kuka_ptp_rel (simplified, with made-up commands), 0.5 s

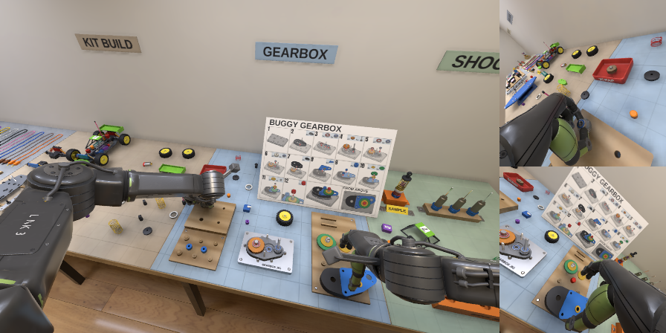R joints 89 52 -112 136 34 -76 96, 390 -163 117, -1 0 -100, 100 1 -1, 84, tips 15 -3 125, 24 96 125, 6 97 125, -10 40 66, -21 39 60. L joints 77 37 -105 86 -137 81 -55, 559 275 29, 9 -3 -100, -50 -86 -2, 4, tips 18 -33 106, 18 -61 107, 7 -44 64, -10 -42 56, -22 -42 51. Torso joints 449. Base. Camera 106 17 627, 74 16 -65, 21 -98 0

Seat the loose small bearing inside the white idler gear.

R: PTP_REL {A1 0.00, A2 -0.03, A3 0.01, A4 -0.08, A5 0.04, A6 0.04, A7 -0.03}
L: PTP_REL {A1 -0.58, A2 -0.36, A3 -0.16, A4 -0.76, A5 -0.33, A6 -0.57, A7 0.19}
L: GRIP(0.0)
